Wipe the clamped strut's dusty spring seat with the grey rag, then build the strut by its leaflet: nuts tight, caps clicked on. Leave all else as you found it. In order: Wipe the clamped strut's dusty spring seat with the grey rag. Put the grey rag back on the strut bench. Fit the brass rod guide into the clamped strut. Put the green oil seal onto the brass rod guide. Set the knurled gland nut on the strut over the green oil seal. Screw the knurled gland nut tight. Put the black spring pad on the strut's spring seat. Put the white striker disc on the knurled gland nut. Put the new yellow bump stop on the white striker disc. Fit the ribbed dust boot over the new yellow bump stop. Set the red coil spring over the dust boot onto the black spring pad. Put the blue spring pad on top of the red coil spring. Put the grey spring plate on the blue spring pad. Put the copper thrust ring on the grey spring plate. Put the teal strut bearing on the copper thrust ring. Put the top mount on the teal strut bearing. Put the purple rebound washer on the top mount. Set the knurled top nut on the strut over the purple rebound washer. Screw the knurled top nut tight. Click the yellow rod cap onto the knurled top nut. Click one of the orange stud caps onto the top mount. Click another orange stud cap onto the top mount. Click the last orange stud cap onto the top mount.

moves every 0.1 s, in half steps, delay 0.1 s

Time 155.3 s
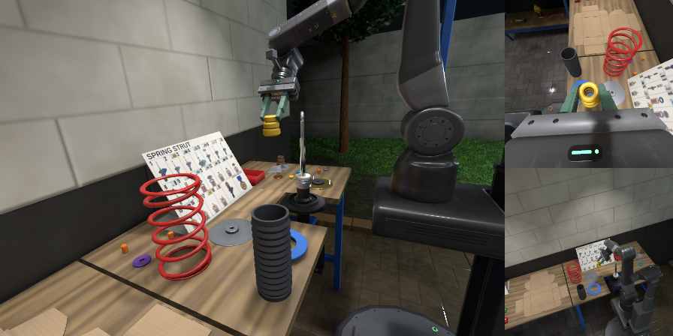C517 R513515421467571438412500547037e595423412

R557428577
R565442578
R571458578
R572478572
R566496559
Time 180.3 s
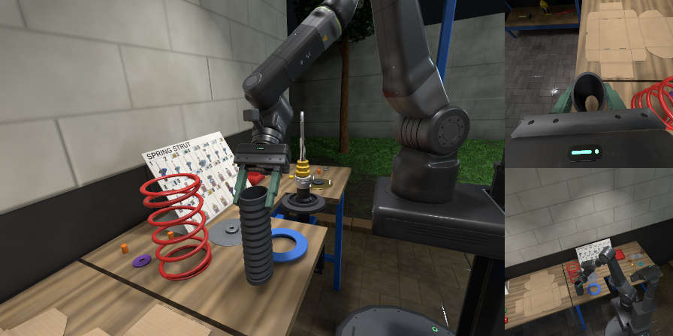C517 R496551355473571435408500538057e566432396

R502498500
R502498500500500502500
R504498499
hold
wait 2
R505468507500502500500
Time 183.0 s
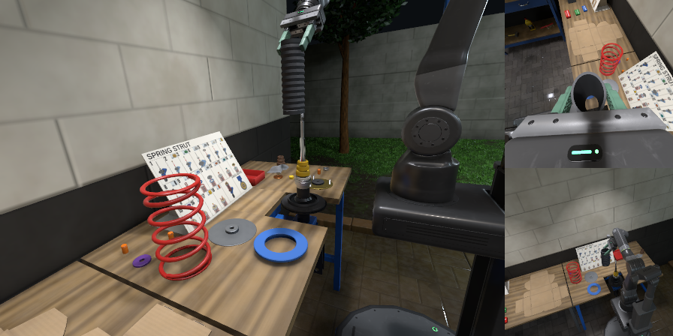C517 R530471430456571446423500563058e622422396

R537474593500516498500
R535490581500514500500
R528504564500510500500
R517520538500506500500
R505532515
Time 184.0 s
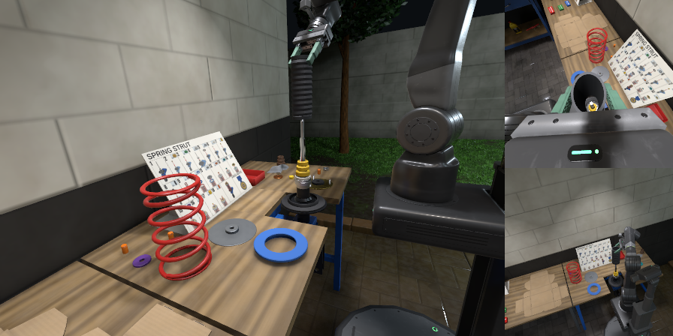C517 R538483450450571451430500572058e616421400

R500594500
R500592498
R502586498
R502570500
R502550500
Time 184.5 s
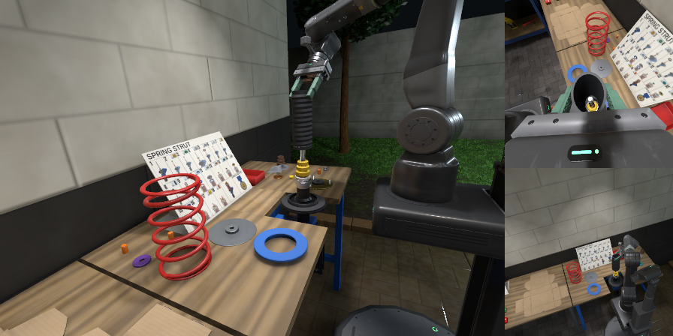C517 R538508449450571451430500572058e610421406

R500524500
hold
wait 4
R500500498
hold
hold
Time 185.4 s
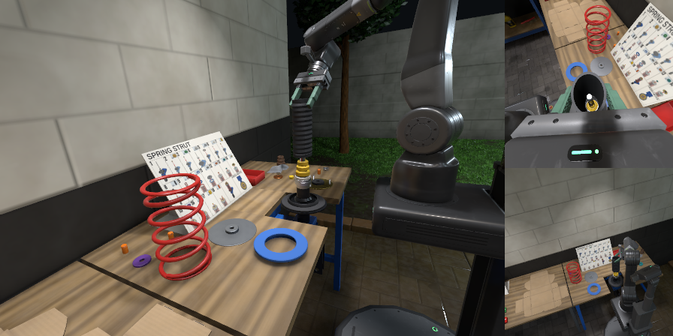C517 R538512450450572451430500572058e608421409

R500498500
hold
R500502500500500500510
R500510498
R500518498502500500506
R500522498
R502524500
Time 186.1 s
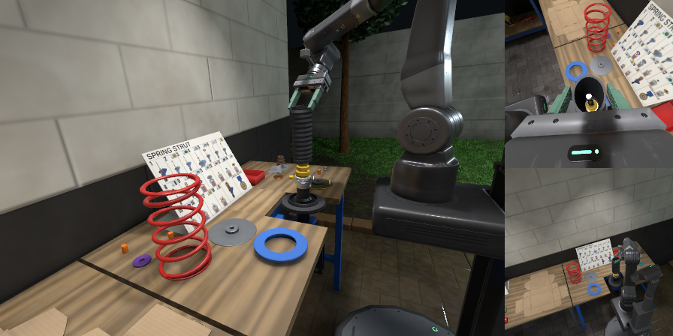C517 R538515450450572452430500572065e607421410

R500524500500500500504
R500524498
R500524498
R502522500
R502512500
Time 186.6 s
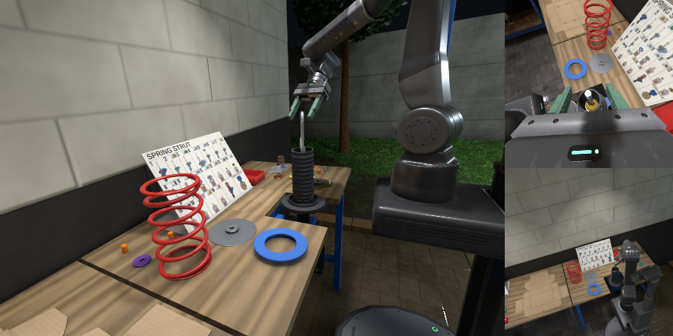C517 R538523450450572452430500572068e604422414

R500504498
R500500498
hold
hold
R500474500
R498450498
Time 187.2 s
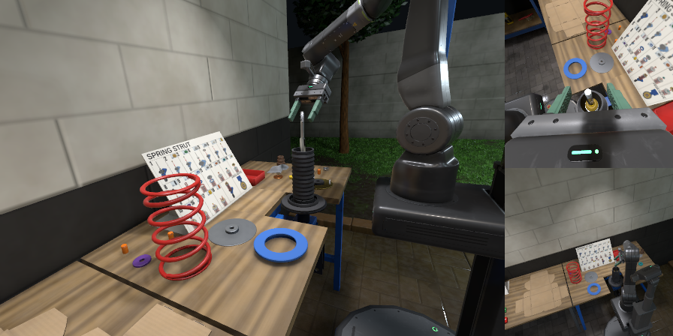C517 R538523449450572452430500572068e604422414

R490450490
R474464478500500500506
R448488463
R427508446500502500500
R411520437
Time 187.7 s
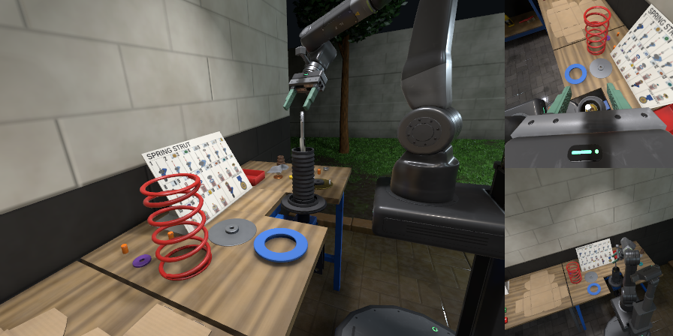C517 R532514445450572452430500572068e607421409

R406522432
R404524430498502502500
R404524430
R404522432
R402522433
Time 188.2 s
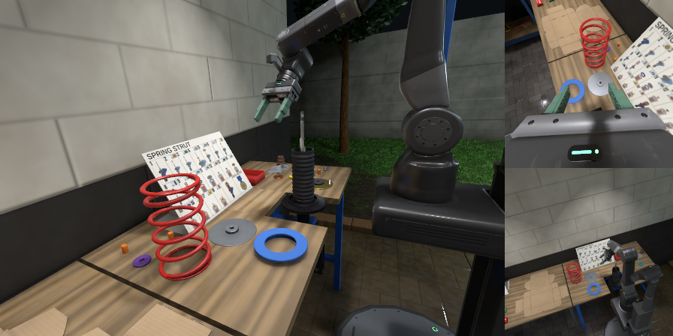C517 R504520425449572452431500573074e595423411

R402524431
R404524430498502502500
R404522432
R404522432
R404524432500502502500
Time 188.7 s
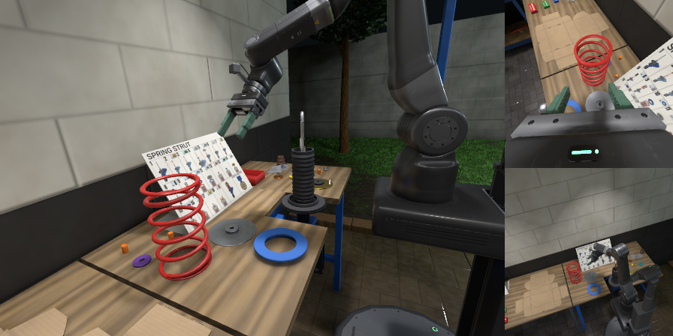C517 R480526408449571452432500573074e580426411

R406524432
R415520438
R425518447498502502500
R444512459
R463508474
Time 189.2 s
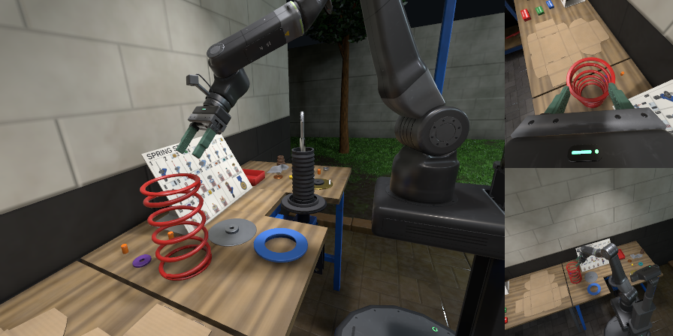C517 R454533390448571453433500574074e559435405

R482502489
R495500497
hold
hold
hold
hold
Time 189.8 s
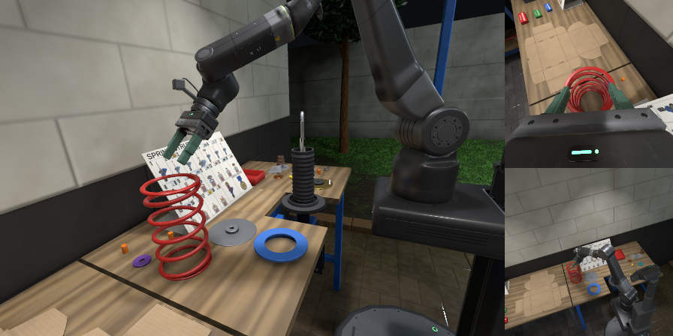C517 R450534387447571453433500574074e557436404

R504498501
R507498503
hold
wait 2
R492520489
R482542479
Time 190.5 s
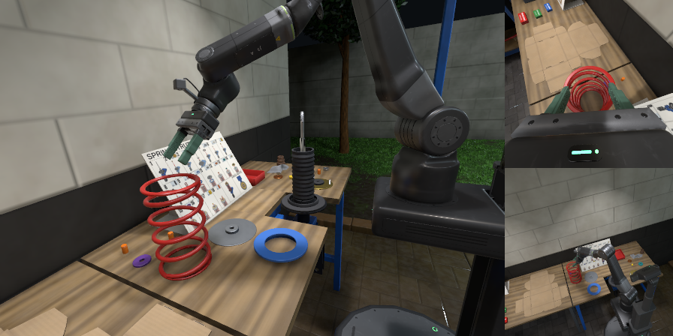C517 R450535387447571453433500574074e555437404

R482554479
R487552486
R497542494
R502530500500500500536
R502516502
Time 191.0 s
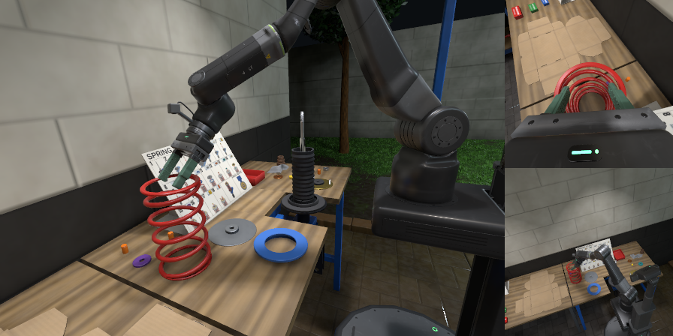C517 R446547383448571453433500574074e548442402

hold
hold
hold
hold
hold
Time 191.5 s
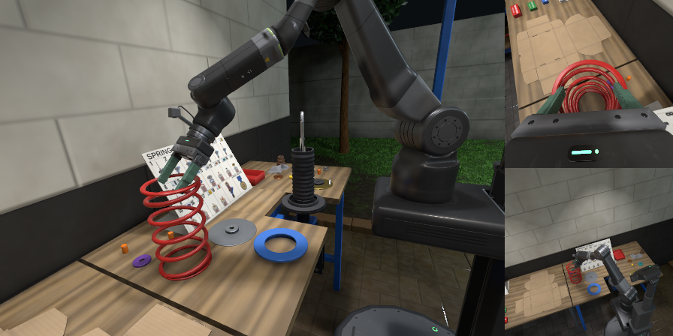C517 R446549383448571453433500574093e546443402

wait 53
R504472501
R504446501
R509416504
R518404511
R537404522
R551408533
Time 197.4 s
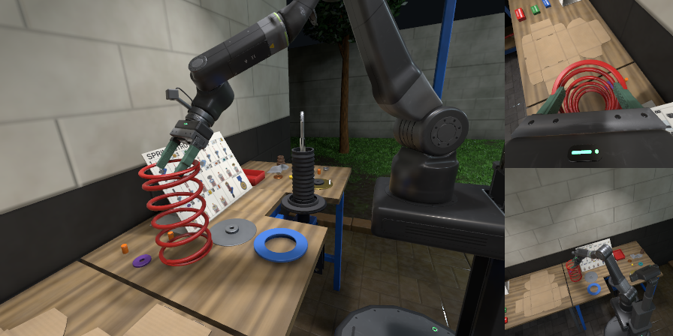C517 R448537384449572453433500574093e554438402

R562410539
R567412543
R569414542
R569414544
R569414544
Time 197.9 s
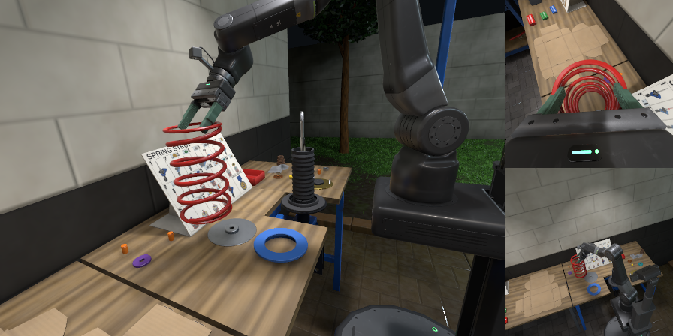C517 R464515394449572453433500574093e575428406

R569412542499502504500
R569414542
R569414544
R567414545
R567414543
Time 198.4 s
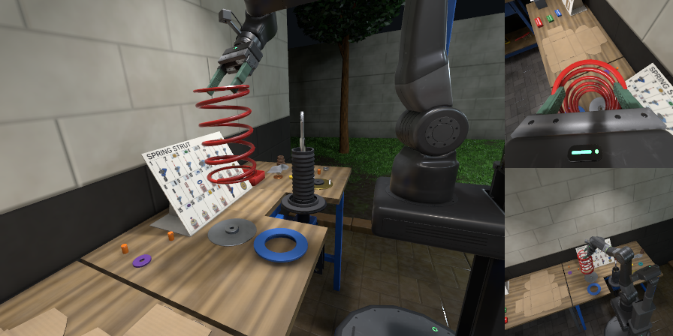C517 R482495406449572454433501575093e598422406

R567414543
R567414545
R567414545
R567414545
R567414545
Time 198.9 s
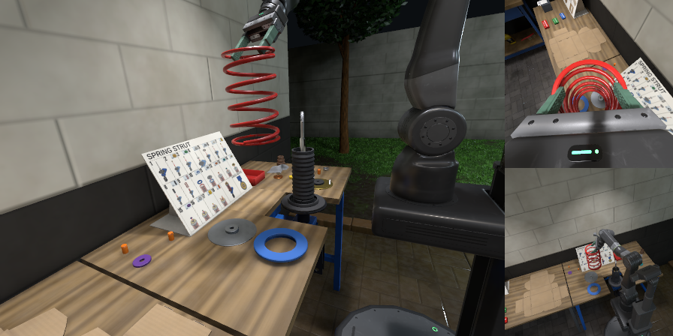C517 R502472419449572453433501575093e616421402

R566416547499498504500
R566422549
R564432551499498504500
R563450556
R563470558
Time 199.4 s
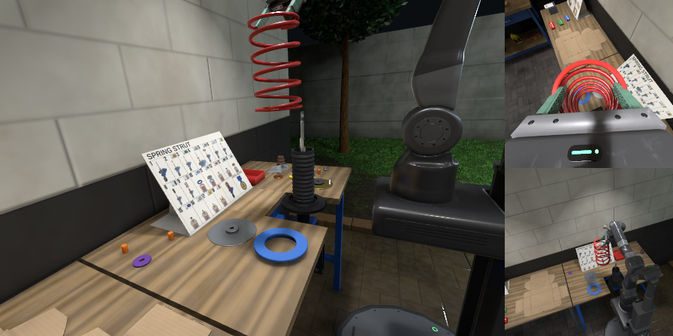C517 R518455430450572452432501574093e620421399

R564492559
R564506559
R556514553
R545514545498502502500
R530512531
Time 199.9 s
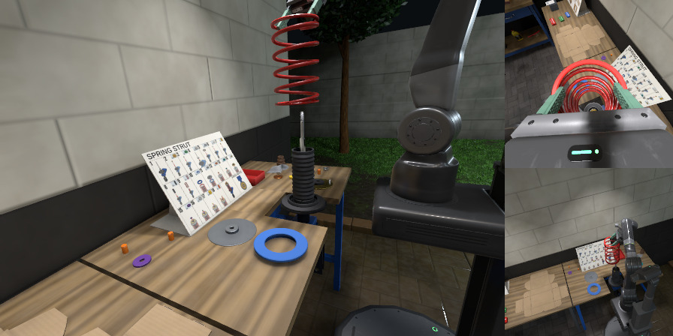C517 R534455446449572453432500573093e619422397

R520510519
R512504508
hold
hold
hold
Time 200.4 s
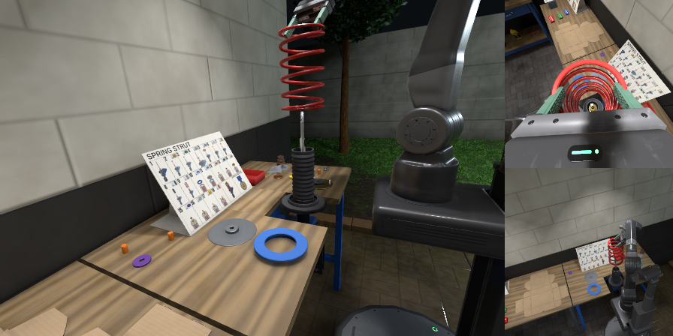C517 R539459450448571453433500574093e617421397

hold
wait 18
R504518499
R504548499498500502500
R504570499
R504578501
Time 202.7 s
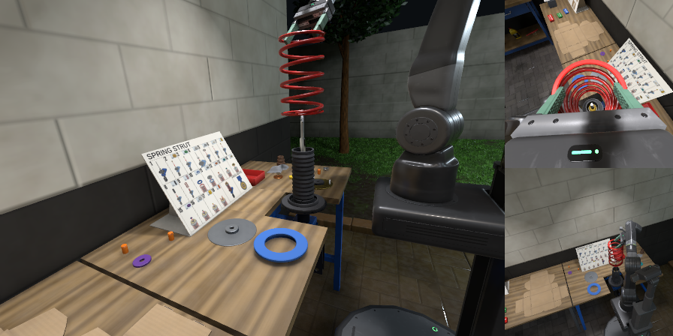C517 R539467450447571453433499574093e617421397

R504586501
R504590501
R504594501
R506598499
R506600499
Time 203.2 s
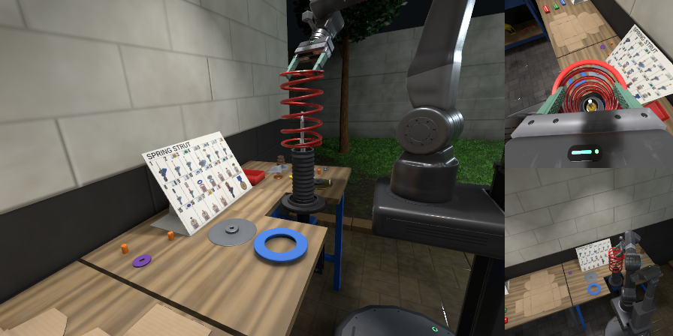C517 R539494451447571453433498574093e613421402

R504600499
R504598501
R506594501
R506584501
R506570499
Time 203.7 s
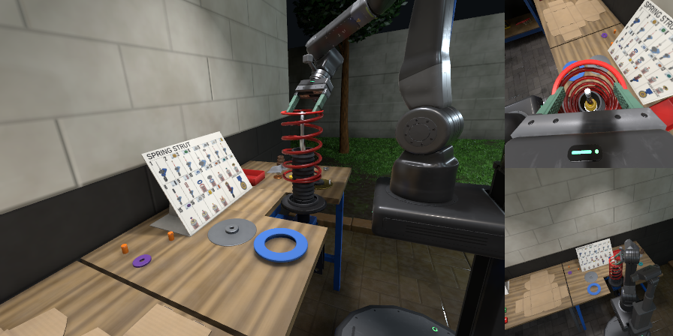C517 R539521451447571453433498574093e605422413

R506550499
R506532499
R504510499
hold
hold
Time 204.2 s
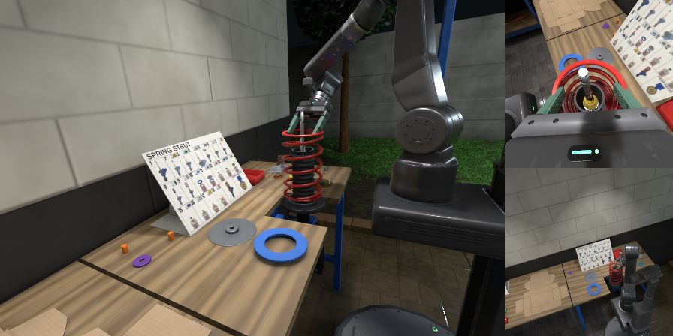C517 R539536451447571453433499574093e598424423

hold
R504492499
hold
hold
hold
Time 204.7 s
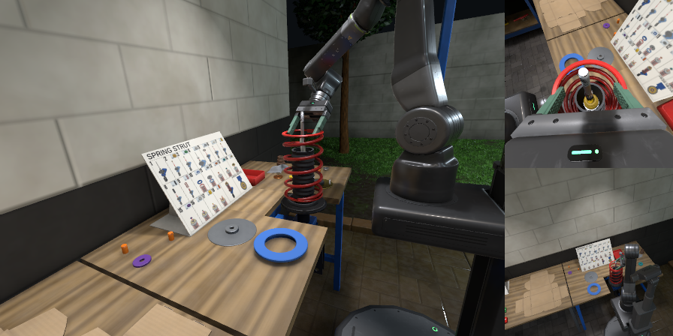C517 R539536451448571453433500574093e598424423

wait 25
R504502499
R504514497
R502518498
R502512500
R504506499
R504500497498500500500
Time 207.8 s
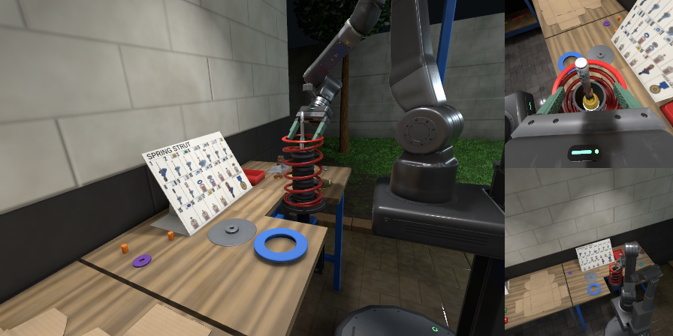C517 R539541451447571453433500574093e595425427

R501496496
hold
hold
hold
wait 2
R504494499496500503490
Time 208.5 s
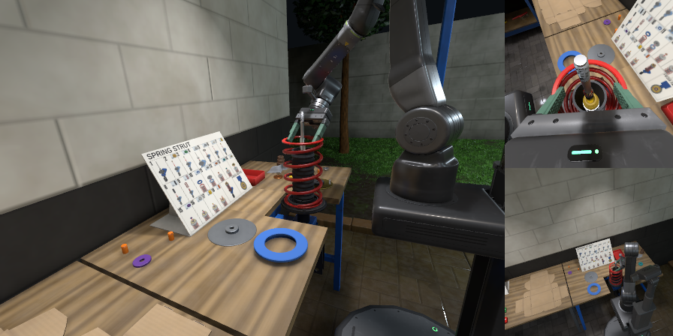C517 R539542451448571453433500574093e595425427

R504494499496500503490
R504494499498500500490
hold
R502496500498500500489
hold
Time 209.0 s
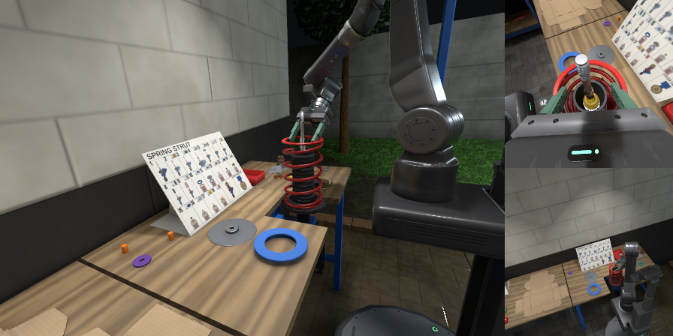C517 R539541451447570452433500574083e595425428

R500500498
hold
hold
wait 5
R499500496
hold
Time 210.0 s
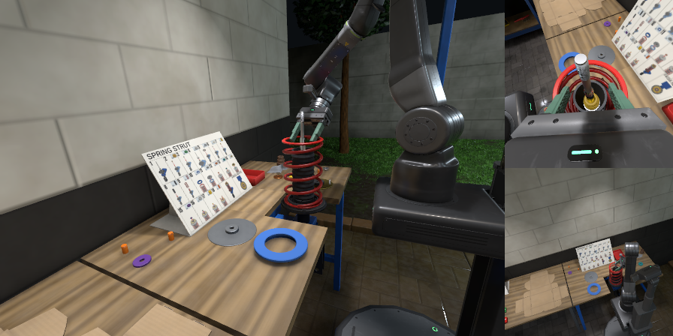C517 R539541451447570452433501574074e595425428

hold
R500498498
hold
R500494498
R500470498
R497440496
R490416488500498502500
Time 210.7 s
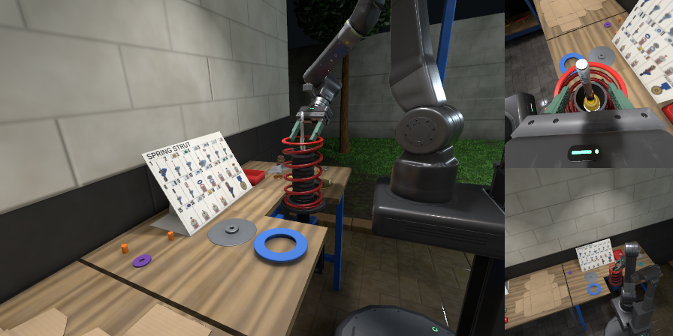C517 R538537450447570452433501574074e598424423

R477406476500496502500
R473418464500494500500
R475438452500494498480
R477468431504494497500
R479494408507494495500
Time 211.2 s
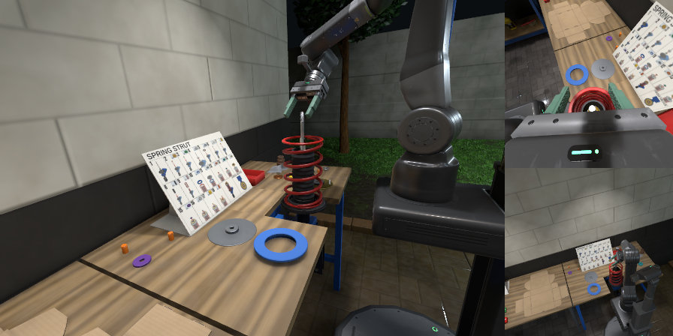C517 R533518443450570450430501571074e607421410

R485520395507496493500
R489540394509496492500
R492562402507496493500
R494580412507494493500
R494594424505494495500
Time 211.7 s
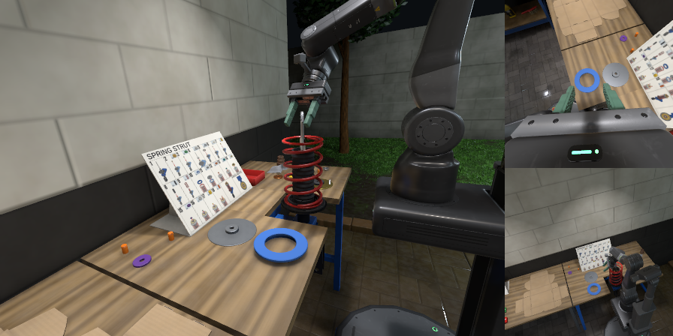C517 R529525416456577453427500568054e615421403

R494602434504496497500
R498608443504496497500
R498612447504496497500
R498614454502496498500
R499614460502494498500
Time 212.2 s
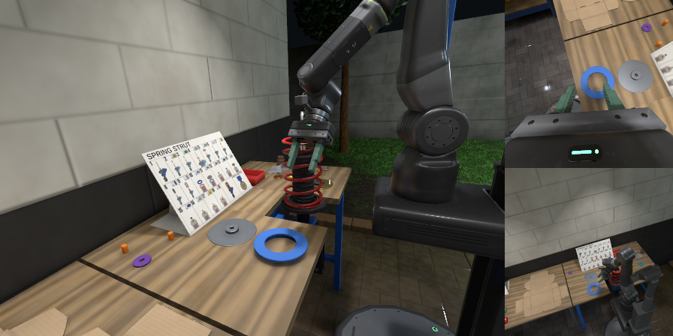C517 R528552398461580455424500565054e593423408

R500608465
R501594471502496500500
R502572479
R502548487
R501524494
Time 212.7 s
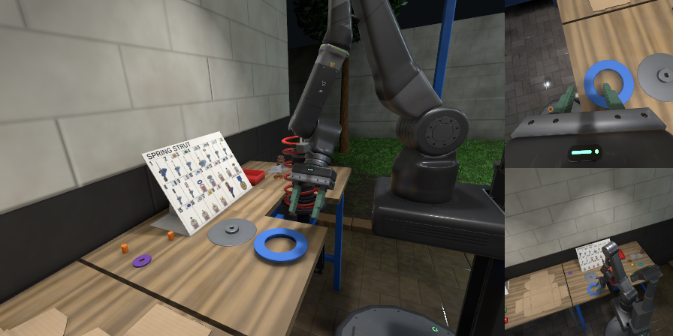C517 R527579389464582455421500562054e557437413

hold
hold
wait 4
R502500502
hold
hold
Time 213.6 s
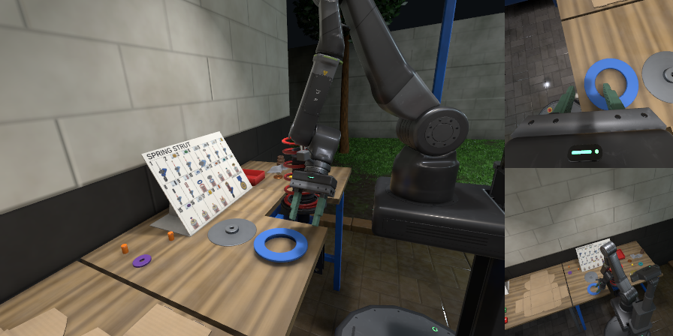C517 R527582388464582454421500562054e552440414

hold
R492526487
R483554475500498500500
R479570473
R482566479
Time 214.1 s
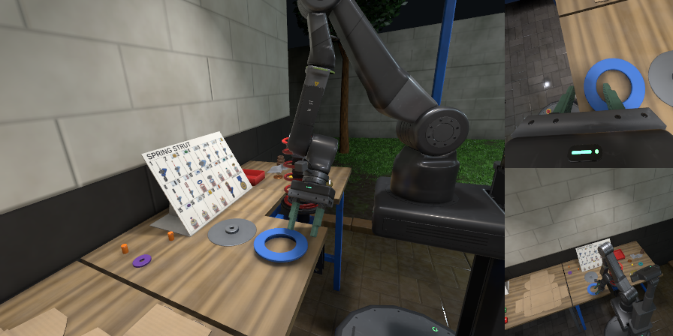C517 R524592384465582454421500561054e540450414

R492554487500500500500
R499540496
R502520500
hold
R504498499
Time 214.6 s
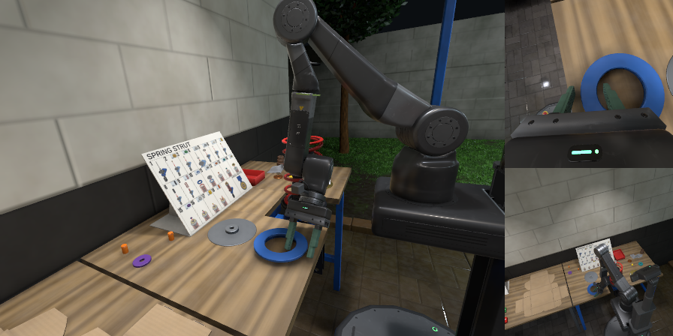C517 R523601382465582454421500561054e530460416

R504500499500500500460
R502500502500500500460
R500498500500500500460
R502498500
hold
